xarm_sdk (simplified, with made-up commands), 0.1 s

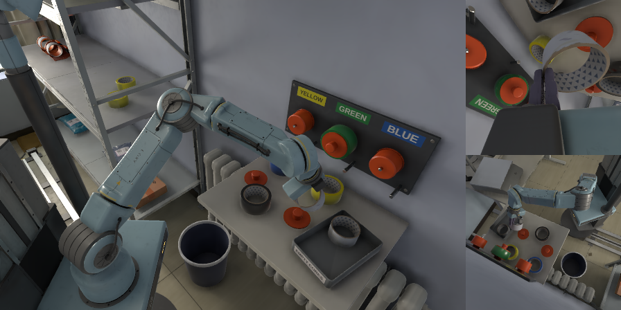R 651 154 175, 49 34 -80, -76 -29 -58, 3. Base. Camera 419 -417 746, -1 77 -63, 100 2 1
arm.set_servo_cartesian([651.1, 154.3, 174.9, -144.0, 6.5, -64.4])
arm.set_gripper_position(33)
base.move(0.0, 0.0, 0.0)

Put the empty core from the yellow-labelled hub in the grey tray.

arm.set_servo_cartesian([671.4, 124.3, 161.4, -153.1, 5.5, -67.8])
arm.set_gripper_position(0)
base.move(-0.1, 0.1, 0.0)
